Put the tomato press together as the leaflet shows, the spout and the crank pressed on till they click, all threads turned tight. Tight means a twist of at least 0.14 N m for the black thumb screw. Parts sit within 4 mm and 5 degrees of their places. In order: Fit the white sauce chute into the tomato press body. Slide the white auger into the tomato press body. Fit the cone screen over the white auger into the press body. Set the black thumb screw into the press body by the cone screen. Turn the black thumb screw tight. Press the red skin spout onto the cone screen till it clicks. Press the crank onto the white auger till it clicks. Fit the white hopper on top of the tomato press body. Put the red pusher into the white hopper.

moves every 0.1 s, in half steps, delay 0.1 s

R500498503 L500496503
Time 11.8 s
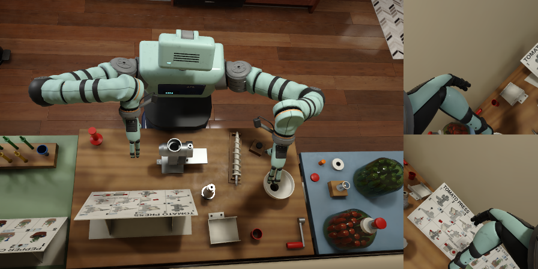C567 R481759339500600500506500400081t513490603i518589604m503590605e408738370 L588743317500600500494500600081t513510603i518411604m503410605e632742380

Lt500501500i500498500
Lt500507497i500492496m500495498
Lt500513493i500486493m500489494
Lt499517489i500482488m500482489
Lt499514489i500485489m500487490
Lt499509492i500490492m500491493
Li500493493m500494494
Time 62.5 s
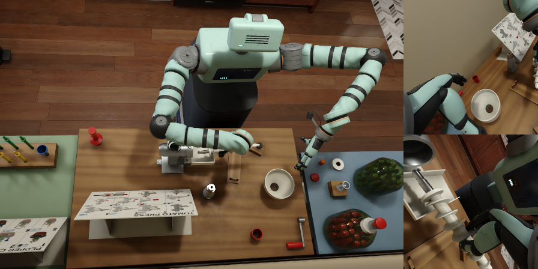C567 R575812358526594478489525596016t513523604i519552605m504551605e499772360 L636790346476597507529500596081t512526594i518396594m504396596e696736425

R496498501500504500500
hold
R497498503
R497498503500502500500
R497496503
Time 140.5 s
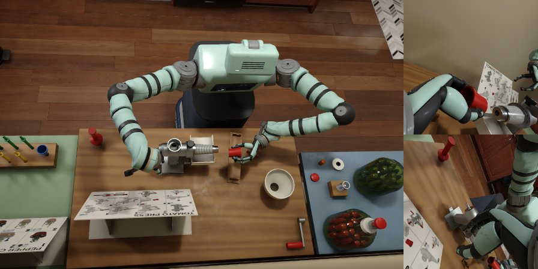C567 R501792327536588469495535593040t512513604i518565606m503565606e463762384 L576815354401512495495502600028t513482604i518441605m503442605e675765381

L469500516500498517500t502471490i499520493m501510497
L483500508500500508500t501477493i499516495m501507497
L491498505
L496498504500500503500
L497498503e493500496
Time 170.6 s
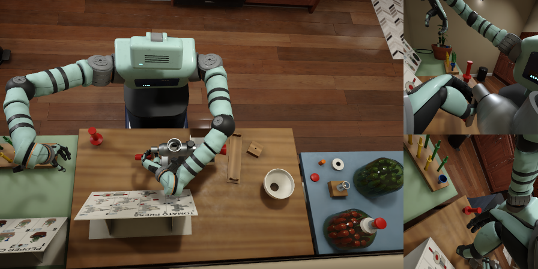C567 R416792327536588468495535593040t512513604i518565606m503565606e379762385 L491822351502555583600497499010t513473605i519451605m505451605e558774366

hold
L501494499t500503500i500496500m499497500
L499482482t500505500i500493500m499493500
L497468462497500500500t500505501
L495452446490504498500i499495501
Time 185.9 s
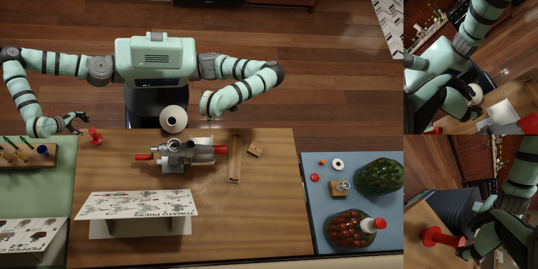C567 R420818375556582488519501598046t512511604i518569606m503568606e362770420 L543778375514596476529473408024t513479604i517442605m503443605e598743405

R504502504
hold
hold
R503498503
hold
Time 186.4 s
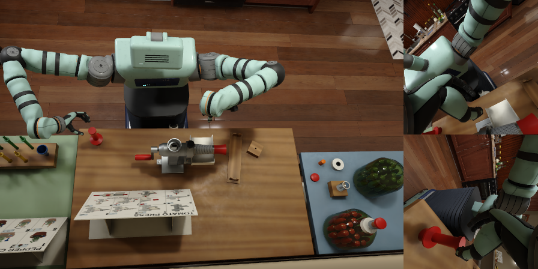C567 R421818375556582489519500598046t512511604i518569606m503568606e362770420 L544778375514596476529473408024t513479604i517443605m503442605e599743405

hold
hold
hold
hold
hold
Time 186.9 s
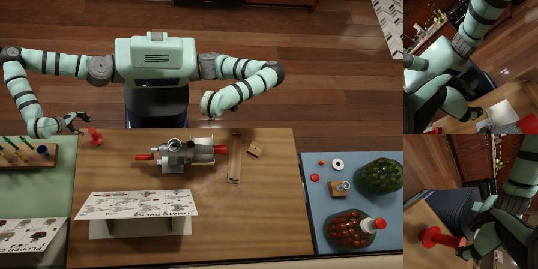C567 R421819375556582489519500598046t512511604i518569606m503568606e362770420 L544778375514596476529473408024t513479604i517443605m503442605e599743405

hold
hold
hold
hold
hold
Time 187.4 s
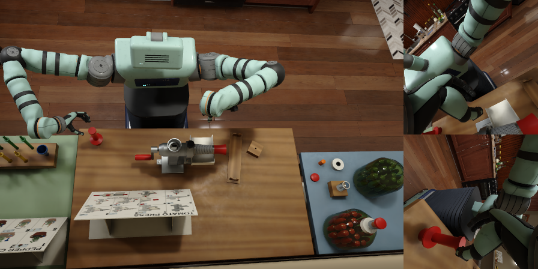C567 R421819375556582489519500598046t512511604i518569606m503568606e362770420 L544778375514596476529473408024t513479604i517443605m503442605e599743405

R511514500
R523532498500502500500
R528538498
R526534498
R521524499
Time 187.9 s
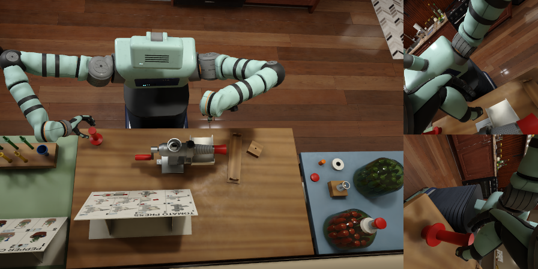C567 R425826374556582489520500598046t512511604i518569606m503568606e363770416 L544778375514596476529473408024t513479604i517443605m503442605e599743405

R516516499
R508508500
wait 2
Rt501504500i500497500m501496500
Rt501506500i500495500m501494500
hold
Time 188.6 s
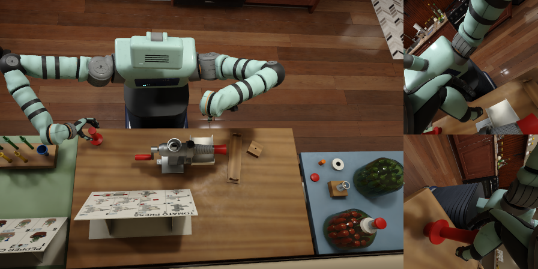C567 R428829374556582489520500598045t512511604i518568606m503568606e363771413 L544778375514596476529473408024t513479604i517443605m503442605e599743405

Rt500505500i500495500m500494500
Rt500504500i500494500m500494500
Rt500504500i500494500m500494500
Rt500504500i500494500m500494500
Rt500504500i500494500m500494500
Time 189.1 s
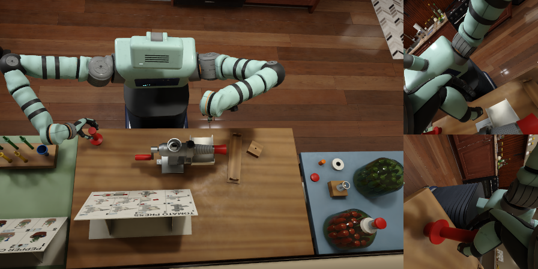C567 R428829374556582489520500598028t513518604i518560606m504558606e363771413 L544778375514596476529473408024t513479604i517443605m503442605e599743405

Rt500504500i500494500m500494500
Rt500504500i500493500m500494500
Rt499500500i500498499m500494499
Rt500505499i499496499m500498499
Rt501514496i499492497m500497498
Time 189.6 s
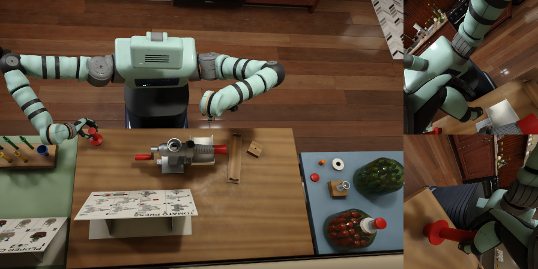C567 R428829374556582489520500598020t513520605i518553606m504550606e363771413 L544778375514596476529473408024t513479604i517443605m503442605e599743405

Rt502522493i499488496m500496497
Rt502522493i500487495m500494497
Ri499485495m500493497
Ri499485495
hold
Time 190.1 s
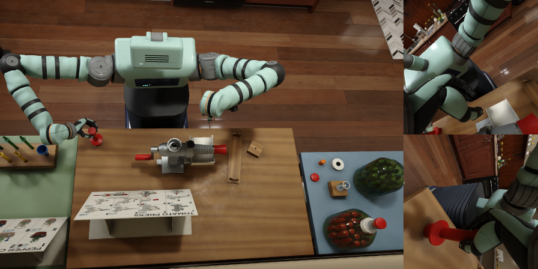C567 R428829374556582489520500598017t513523604i518553605m503550605e363771413 L544778375514596476529473408024t513479604i517443605m503442605e599743405

hold
R501478501
R504456499
R517440483
R533432462
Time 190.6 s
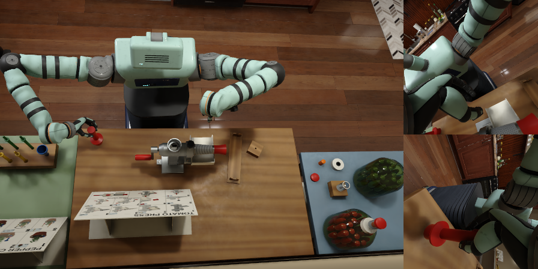C567 R428825373556582488520500598017t513522604i517553606m503550605e363770414 L543778375514596476529473408024t513479604i517443605m503442605e599743405

R551442443
R562454435e531494412
R568446446
R569430462 L501496504
R567418480
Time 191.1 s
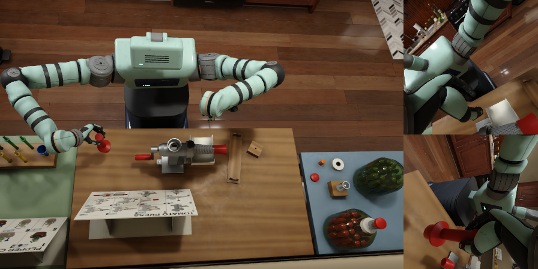C567 R444808358556582489520499598017t513522604i517553606m503550605e371768392 L544778375514596476529473408024t513479604i517443605m503442605e599743405

R564412491
R559408498
R557408501
R556406507e543466467
R555406511e544464471
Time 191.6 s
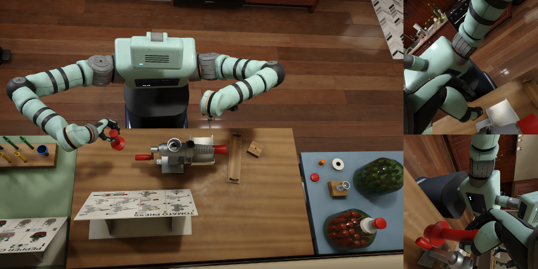C567 R461783355556582489520500598017t513522604i517553606m503550605e382760382 L544778375514596476529473408024t513479604i517443605m503442605e599743405

R554406512e547462474
R554406512e553462474
R556408512e560460476
R558410511e564460477
R563412508e573458480
